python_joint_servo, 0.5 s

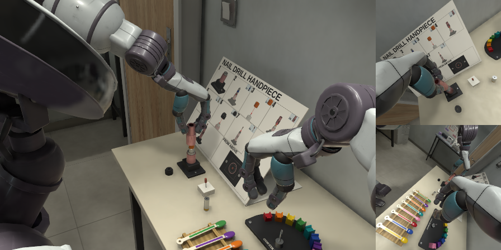R joints 139 55 -86 126 116 -62 -21, 543 -64 196, 1 -1 -100, 0 100 -1, 17, tips 21 39 153, 34 77 155, 9 77 154. L joints 23 126 11 134 80 -38 59, 607 285 152, -2 0 -100, -98 17 2, 16, tips 22 -39 153, 33 -76 155, 9 -75 155. Torso joints 280. Camera 155 -376 628, 48 72 -51, 84 -55 1
right.servo_j([2.423, 0.961, -1.506, 2.196, 2.027, -1.086, -0.362])
right.gripper.move(0.017)
right.move_thumb(0.021, 0.039, 0.153)
right.move_index(0.034, 0.077, 0.155)
right.move_middle(0.009, 0.077, 0.154)
left.servo_j([0.406, 2.208, 0.194, 2.339, 1.403, -0.655, 1.026])
left.gripper.move(0.016)
left.move_thumb(0.022, -0.039, 0.153)
left.move_index(0.033, -0.076, 0.155)
left.move_middle(0.009, -0.075, 0.155)
torso.move(0.280)

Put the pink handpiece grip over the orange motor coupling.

right.move_index(0.034, 0.078, 0.155)
right.move_middle(0.009, 0.078, 0.154)
left.servo_j([0.357, 2.197, 0.197, 2.347, 1.317, -0.647, 1.087])
left.gripper.move(0.000)
left.move_thumb(0.022, -0.049, 0.151)
left.move_index(0.033, -0.071, 0.153)
left.move_middle(0.009, -0.069, 0.152)
